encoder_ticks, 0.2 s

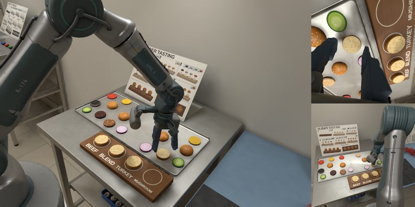R joints 56 34 105 2 47 -76, 319 -420 55, -4 11 -99, -31 94 12, 63. Torso joints 205. Base. Camera -321 -434 648, 85 4 -52, 8 -99 6
2688,2439,3247,2074,2578,1184,63,205,0,0,2048

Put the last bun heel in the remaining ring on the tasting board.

2688,2454,3248,2074,2560,1184,63,205,0,0,2048
